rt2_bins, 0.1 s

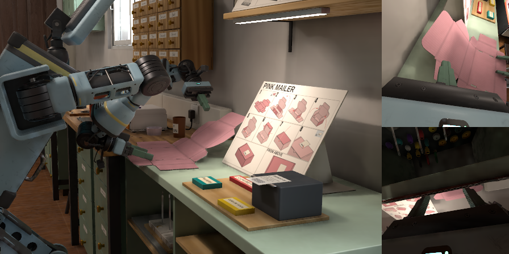R 420 -36 16, 93 0 -36, -1 100 -1, 80. L 695 138 149, 14 -75 -65, -98 -19 0, 0. Base. Camera 70 -1664 362, 29 94 -15, 95 -30 0

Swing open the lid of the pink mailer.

0 128 128 128 128 128 128 70 133 138 117 132 129 131 254 128 128 128
